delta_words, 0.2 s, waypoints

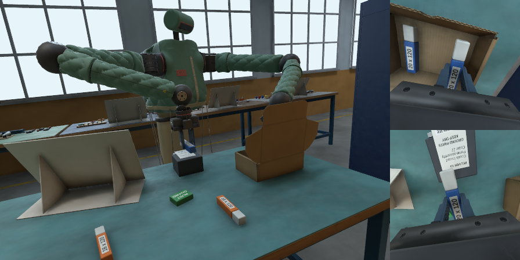R -57 253 842, 0 100 0, 93 0 36, 25. L 348 324 877, 0 100 0, 93 0 36, 25. Base. Camera 1203, -2 22 97, 100 10 0

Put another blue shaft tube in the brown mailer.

R right 0 close 25 L down 33 away 1 tipaway 0 close 25 B500500500
